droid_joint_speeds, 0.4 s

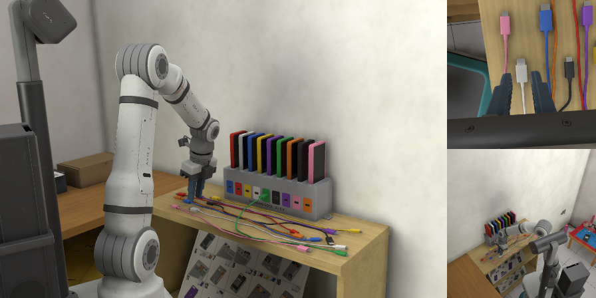R joints -40 12 117 19 48 -82, 372 331 54, -8 24 -97, 94 34 0, 23. Torso joints 316. Camera -184 -921 532, 45 86 -24, 88 -47 -4

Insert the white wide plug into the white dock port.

[-0.01, 0.01, 0.02, 0.01, -0.04, -0.02, 0.79, 0.000]
